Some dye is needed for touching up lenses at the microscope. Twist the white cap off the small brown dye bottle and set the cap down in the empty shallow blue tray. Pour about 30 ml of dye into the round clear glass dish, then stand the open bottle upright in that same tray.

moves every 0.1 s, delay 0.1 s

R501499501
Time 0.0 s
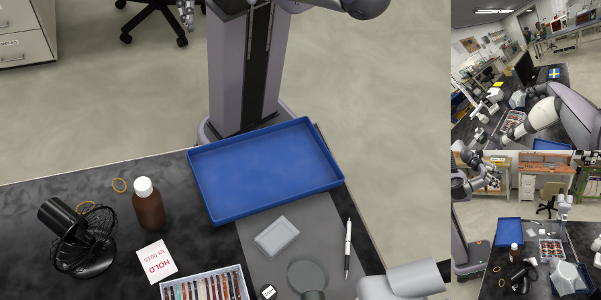C555 R500606386534538414406519471081t513490603i518589604m503590605r489590602e569628428

Rt506503501i500503499m500501500
Rt531522501i501508497m500508499r500503499
Rt548548489i503521488m500521494r499511496
Rt542569472i504526481m500528489r497523487
Rt509574460i504522481m500525486r496526483
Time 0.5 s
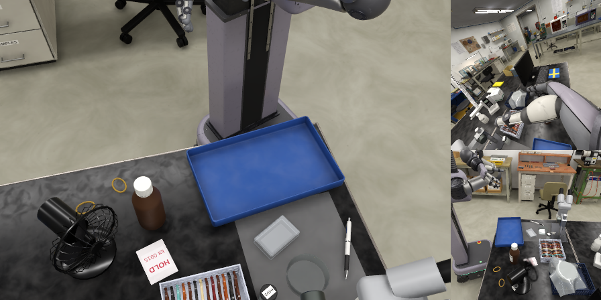C555 R500606386534538414406519472076t543509604i519598600m503599604r489594601e569628428

Rt488553469i502512488m500518487
Rm501510491
Rt488511493r499504496
Rt493504498i500503496m500502498
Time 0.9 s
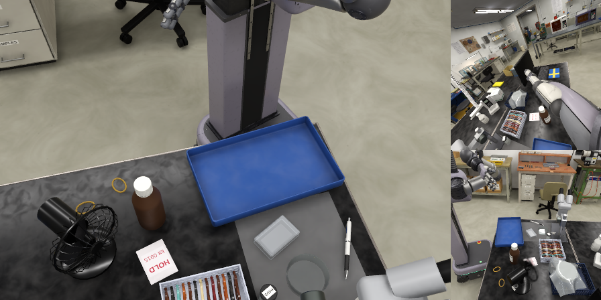C555 R500606386534538414406519471027t554583564i522617586m503627588r485620585e569628428

R500500501
R498500500499501498500
R495500498498503495500
R491500495497506490500
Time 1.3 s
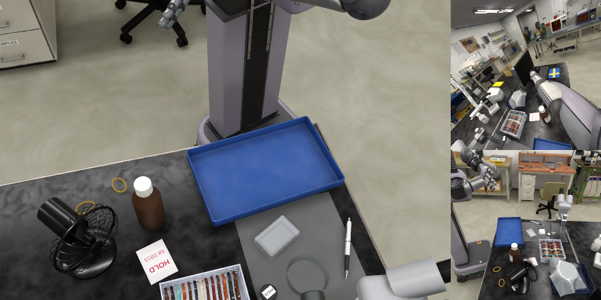C555 R499606386534538414406520472024t547587562i522618585m503629586r485622582e569628428

R487500492496508486500
R483501490494510481500
R478502488493513477500
R473505486492515472500
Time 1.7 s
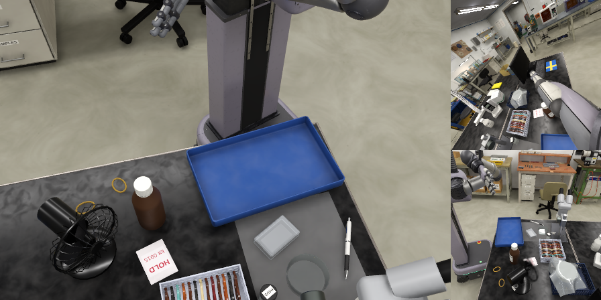C555 R494606383531527409409535479024t547587562i522618585m503629586r485622582e567627426

R469507485490517468500
R465510484489519464500
R462513484487522461500e482492485
R459517484486524457500e480491484
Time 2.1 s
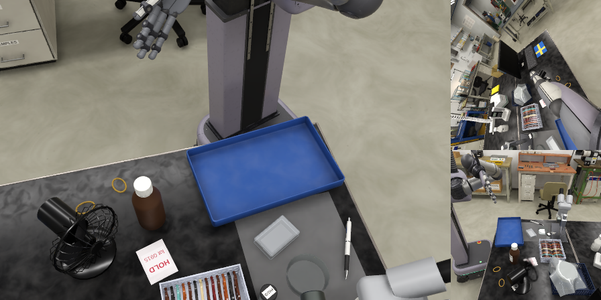C555 R483608377518507402426566491024t547587562i522618585m503629586r485622582e563623423

R457523484485525453500e478490484
R456528484484526450500e477486486
R457534486483528447500e476488486
R459539487482529444500e475488487
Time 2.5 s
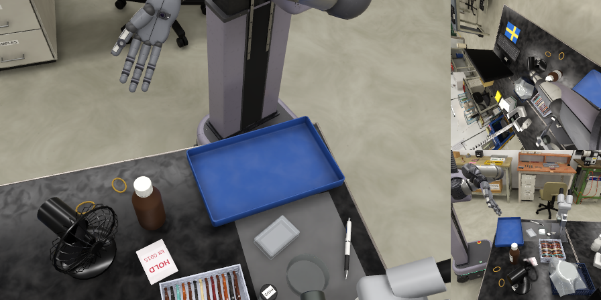C555 R467616371487488402470595492024t547587562i522618584m503629586r485622582e555619417

R462545488482530442500e474488487
R466550488482531440500e473487489
R472554488482531438500e473487490
R479556489482531437500e472489491
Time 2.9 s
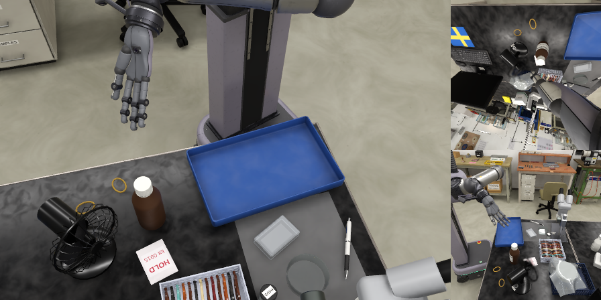C555 R453632367445492417531591471024t547587562i522618584m503629586r485622582e546615413

R486557488482531437500e472489492
R493557488483531437500e472490493
R500556487484530438500e473491494
R507553487485529439500e474492495
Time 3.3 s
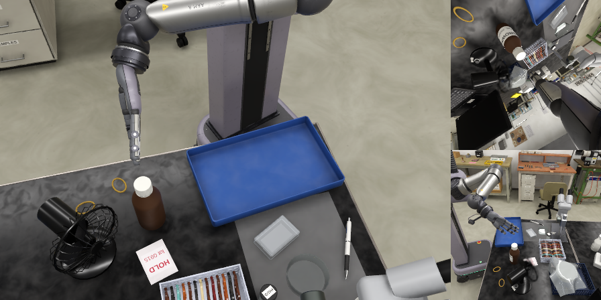C555 R447653363425528440566542438024t547587562i522618584m503629586r485622582e537611410

R512548486485528441500e475493496
R516542485486526443500e476493497
R519537485487524447500e477494498
R520532485489522450500e479495498
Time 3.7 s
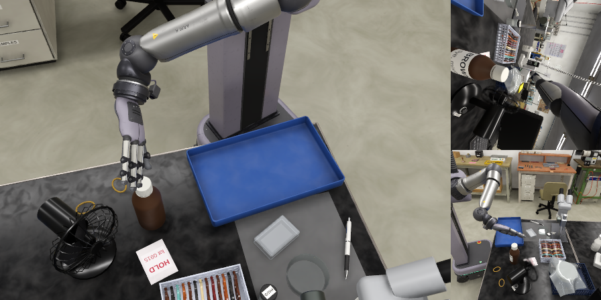C555 R451671358442567455551487415024t547587562i522619584m503629586r485622582e528609408

R521527485490520455500e481495499
R520521486492518459500e483497499
R518516488493515465500e486498499
R516512490494512470500e488499499
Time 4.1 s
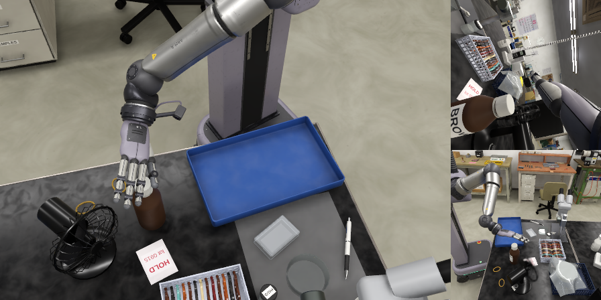C555 R459681353473586457514459410024t547587562i522619584m503629586r485622582e522607408

R513509492495510476500e490499499
R510506494496507482500e492499500
R506503497498505489500
Ri500500499
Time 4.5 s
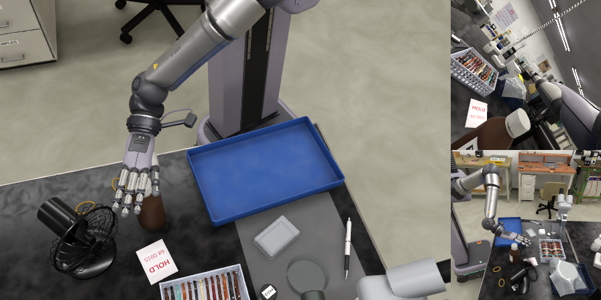C555 R464684350492588454491453412025t547587562i522619584m503629586r485622582e518607408

R502499500i501502498
Ri500501499
hold
Ri500501499
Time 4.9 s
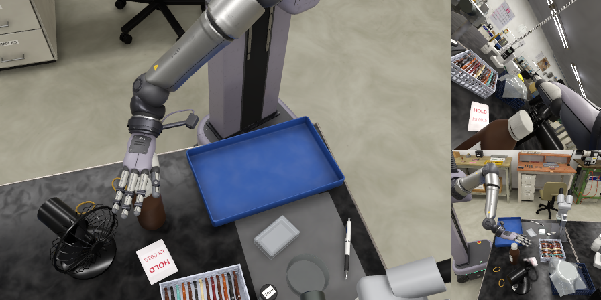C555 R464685350494588454489453412025t547587562i522620583m503629586r485622582e518606408

hold
Ri500501499
Ri500501499
R501498502i500501499
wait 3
R501504500
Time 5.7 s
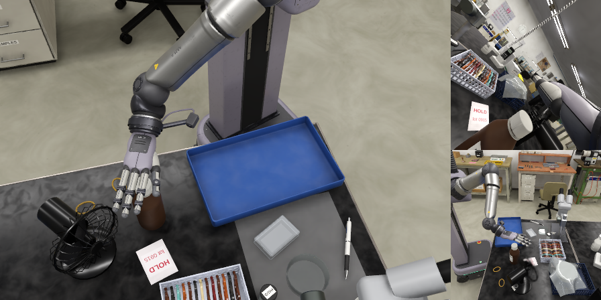C555 R464684350494588454489453412026t547587562i522621581m503629586r485622582e518606408

R501510500
R501520500500501500500
R501528500
R501531501
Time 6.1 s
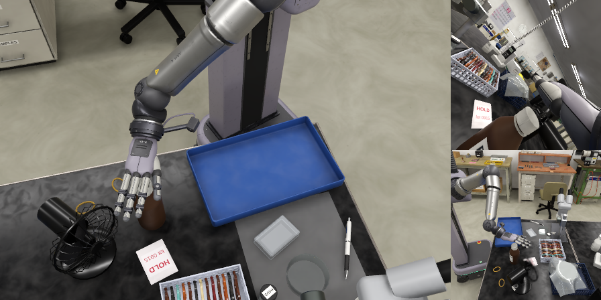C555 R465689350494588454488453412026t547587562i522621581m503629586r485622582e517608407

R501529501499501500500
R501524501
R501519501
R501515501500498500500
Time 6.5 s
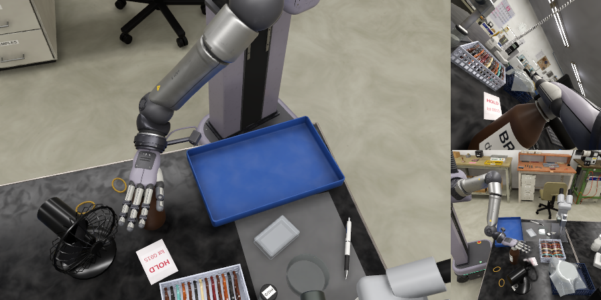C555 R465698350493588453487452413026t547587562i522621581m503629586r485622582e515615404

R502515502501495500500
R502516502501490500500
R502517502501485500500
R502517502501482500500
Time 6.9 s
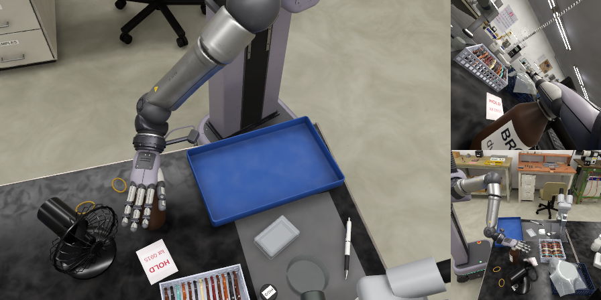C555 R465699350496588452494452412026t547587562i522621581m503629586r485622582e513617403

R502517502501481500500
R502516502500480499500
R502516502500479499500
R502515503500477499500
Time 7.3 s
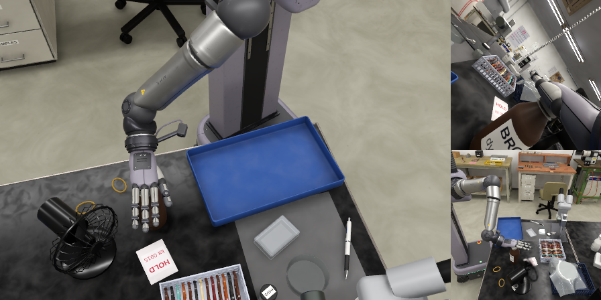C555 R467699351507588454513453413026t547587562i522621581m503629586r485622582e509620402

R502514504500475499500
R501513504500472499500e477526497
R501511504499469499500
R501511505499468499500
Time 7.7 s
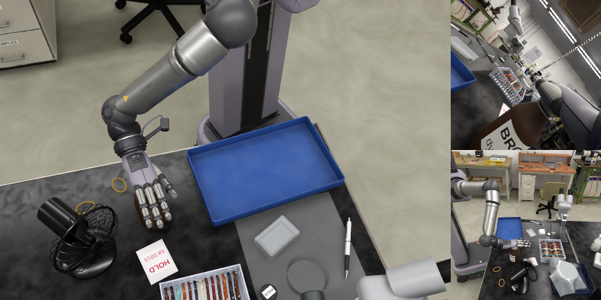C555 R468699352520589458539454420026t547587562i522621581m503629586r485622582e504624401

R501510505500467499500
R500510506500468499500
R500511506500467499500e469525506
R500511506500467498500e462521510
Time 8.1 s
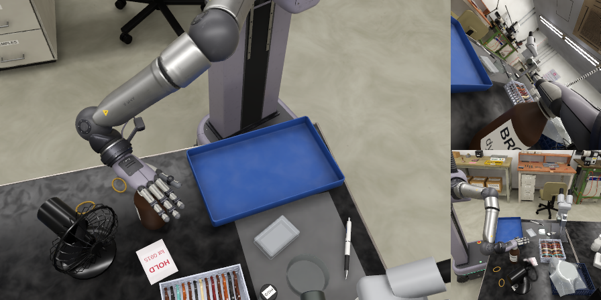C555 R469699354534589468565454440026t547587562i522621581m503629586r485622582e496632401

R499511506501468499500e461518513
R498509506501470499500e460519514
R497507505500472499500e464521515
R497501503500478499500e472516514
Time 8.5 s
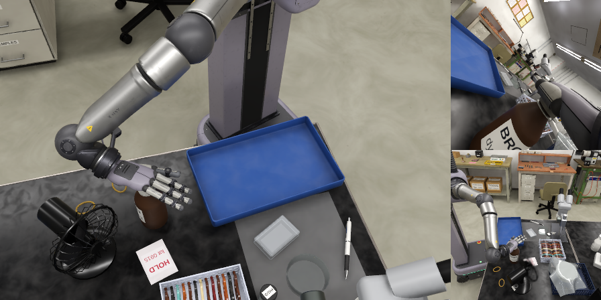C555 R470699357543589483583454468026t547587562i522621581m503629586r485622582e485637404

R498494502500486499500
R500488500500498499500e493488504
R503484499500511499500e503469500
R503484497500526499500
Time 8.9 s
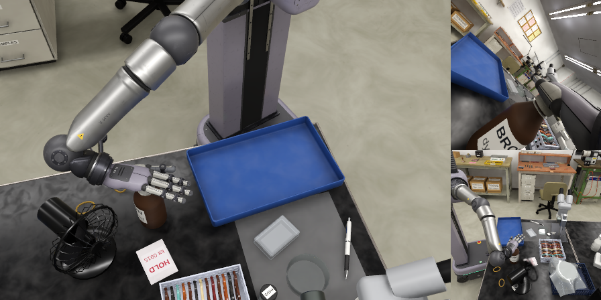C555 R469697357545588489586453479026t547587562i522621581m503629586r485622582e479639407

R503488496500539500500
R501494493500549500500
R499497492500555500500
R497499492500557500500
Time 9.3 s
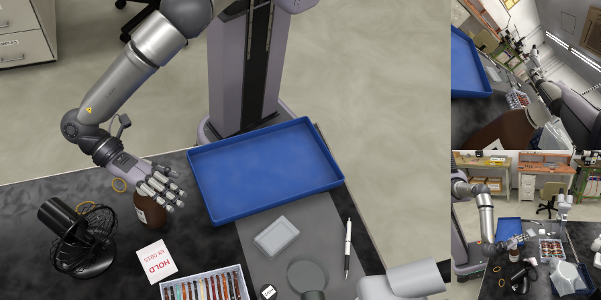C555 R469693354536588469567452443026t547587562i522621581m503629586r485622582e485623407

R496500494500557500500
R494500495501555500500
R494500496501551500500
R495500498501541500500
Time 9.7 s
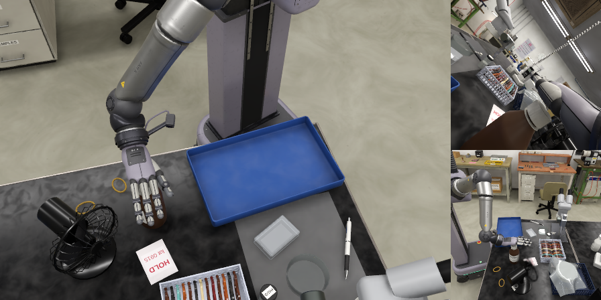C555 R467693351510588453518452414026t547587562i522621581m503629586r485622582e496609409

R497500499500530500500
R498500500500517500500
hold
hold
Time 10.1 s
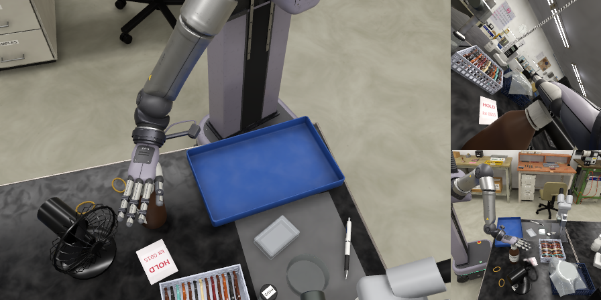C555 R465693350494588453488453413026t547587562i522621581m503629586r485622582e504604410

hold
R501502501
R501506502
R502510502
R502513502
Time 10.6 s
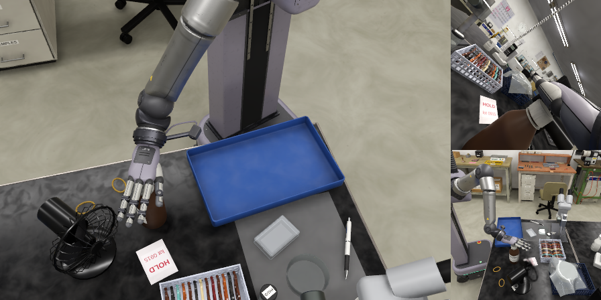C555 R465694350494588453487453413026t547587562i522621581m503629586r485622582e504605409

R502514501
R502514501
R501512501
R501512502
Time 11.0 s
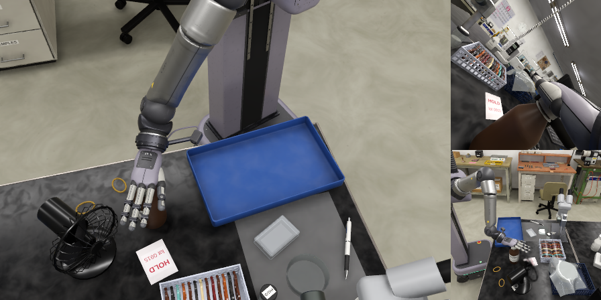C555 R465698350494588453487453413026t547587562i522621581m503629586r485622582e503608407

R500514501
R500515501501500500500
R501516501501496500500
R502516502501490500500
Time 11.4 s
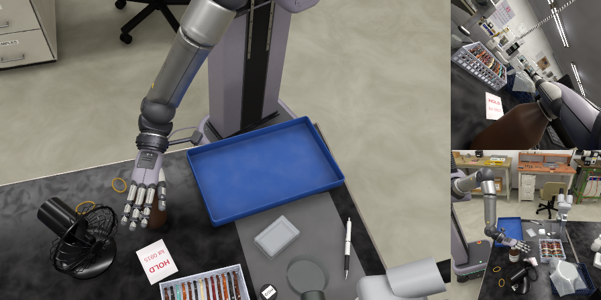C555 R465699350494588453488452413026t547587562i522621581m503629586r485622582e503609407

R503516502500482500500
R503517503500476500500
R504520504500470500500
R504523505500467500500
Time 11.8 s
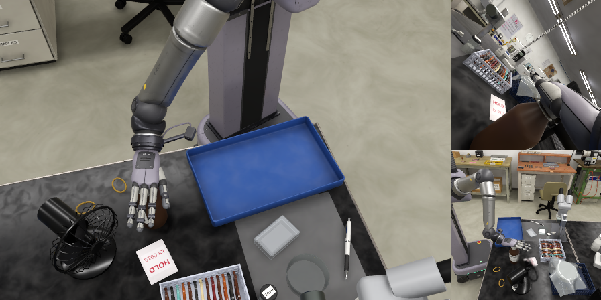C555 R467699351501588453503453412026t547587562i522621581m503629586r485622582e500610407

R503525506500465499500
R502526506500465499500
R500523507500465499500
R499520506501466499500
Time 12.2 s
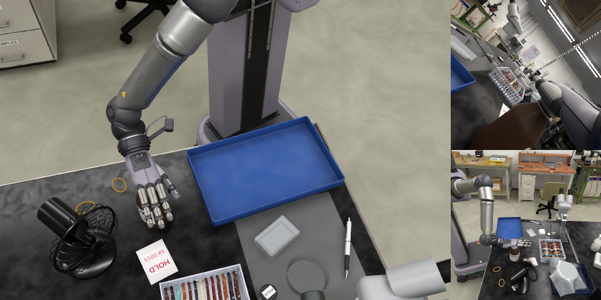C555 R469699352518588457537453420026t547587562i522621581m503629586r485622582e494617405

R498515506501469498500
R497510505500473498500
R497505503500480498500
R498501502500487498500
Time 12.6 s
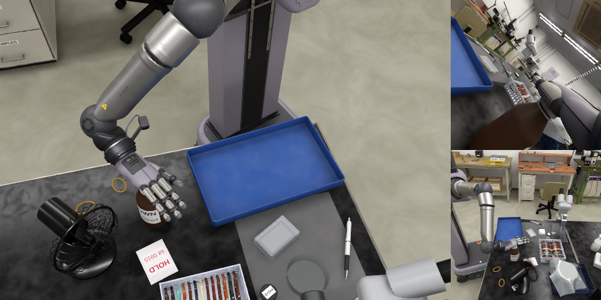C555 R470699355532589467563454437026t547587562i522621581m503629586r485622582e489624405

R499500501
hold
R501501501
hold
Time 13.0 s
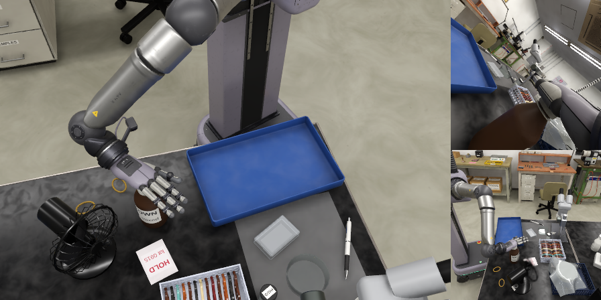C555 R469698355536589471569454445026t547587562i522621581m503629586r485622582e487625405

hold
hold
R500499500
R500496500
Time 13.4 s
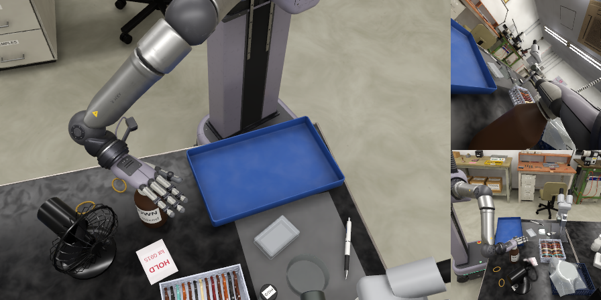C555 R470698355537588471569453445026t547587562i522621581m503629586r485622582e487625405

R500492500500503500500
R501488499500507500500
R501486498500515500500
R500486497500523500500
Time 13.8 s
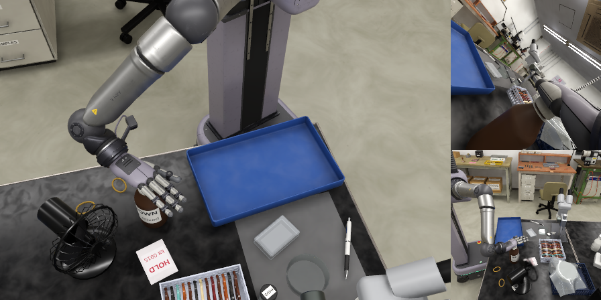C555 R469696355536588470567453443026t547587562i522621581m503629586r485622582e488623405

R499489495499533500500
R498493495499539500500
R497496495500544500500
R496498495500544500500
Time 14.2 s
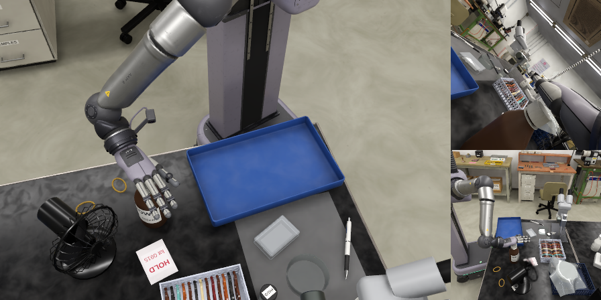C555 R469692353524588459544452424026t547587562i522621581m503629586r485622582e495614406

R496499496500541500500
R496499497500536501500
R497500499501528500500
R498499499500520500500
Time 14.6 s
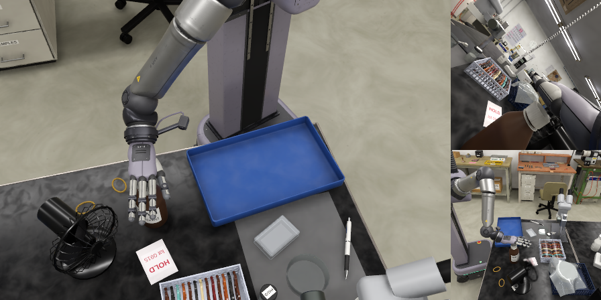C555 R466692351502588453503453412026t547587562i522621581m503629586r485622582e504606408

R499499500500511500500
hold
hold
hold
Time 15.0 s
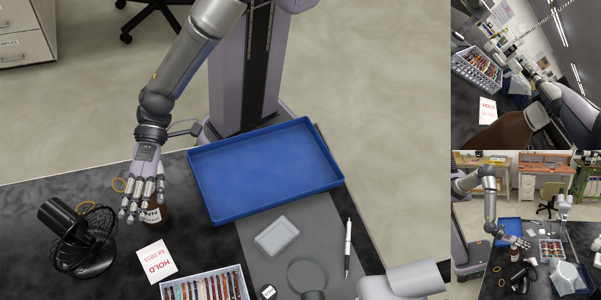C555 R466692351493588453487453413026t547587562i522621581m503629586r485622582e508605409

R500502501
R501506501
R501512501
R502516501
R502517502
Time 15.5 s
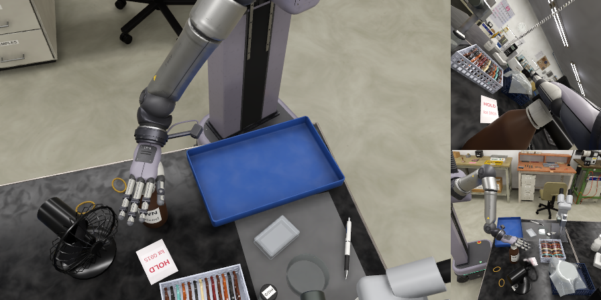C555 R466694351493588453487453413026t547587562i522621581m503629586r485622582e508606408

R501516502
R501514501
R501513501
R500515501
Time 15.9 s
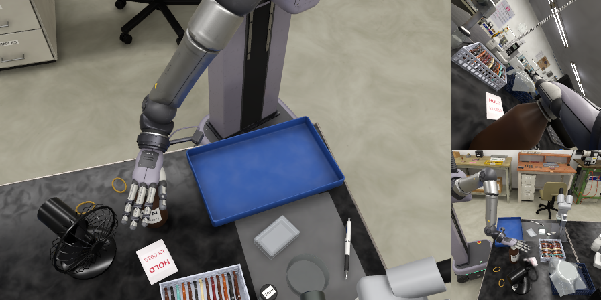C555 R466698351493588453487452413026t547587562i522621581m503629586r485622582e507610406

R500516501
R500517501
hold
hold
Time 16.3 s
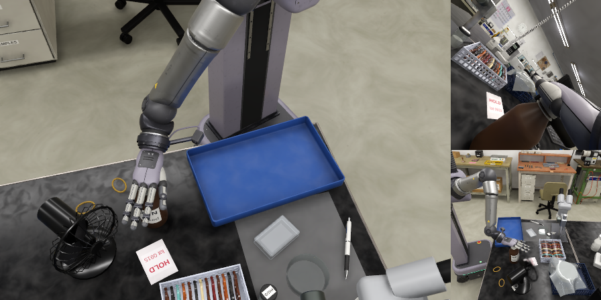C555 R466699351493588453488453413026t547587562i522621581m503629586r485622582e506610406

R501517501500497500500
R502518501500492500500
R502522502500486500500
R503528502500480500500
